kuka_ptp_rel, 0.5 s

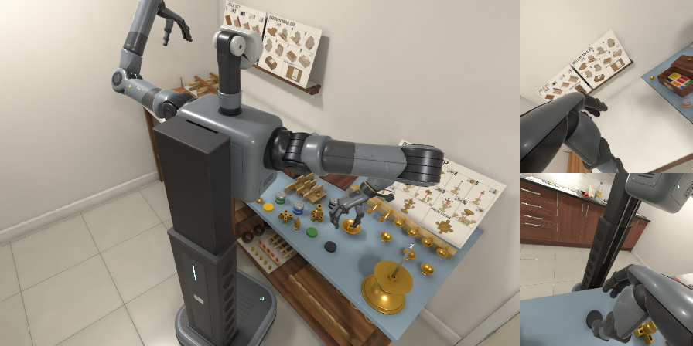R joints 37 108 -70 127 124 -73 -101, 245 -381 148, -23 -15 -96, -52 85 -1, 52, tips 17 16 123, 27 84 125, 6 85 125, -13 40 66. L joints 1 88 53 94 97 -107 -4, 399 548 586, 0 0 -100, -98 20 0, 96, tips 17 13 122, 29 -106 123, 6 -107 125, -18 -107 121. Torso joints 728. Base. Camera -556 -464 966, 67 39 -63, 54 -84 5

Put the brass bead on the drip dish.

R: PTP_REL {A1 8.41, A2 -22.08, A3 -2.16, A4 3.62, A5 -9.64, A6 0.77, A7 26.15}
R: GRIP(49.8)
R: SET_thumb({thumb_x -0.1, thumb_y 2.2, thumb_z 1.4})
R: SET_index({index_x -0.1, index_y -2.6, index_z 0.0})
R: SET_middle({middle_x 0.0, middle_y -2.4, middle_z 0.0})
R: SET_ring({ring_x 0.0, ring_y 1.0, ring_z -0.5})
L: PTP_REL {A1 -0.11, A2 -0.31, A3 0.11, A4 0.29, A5 -0.15, A6 -0.01, A7 0.02}
SET_torso({t1 1.6})
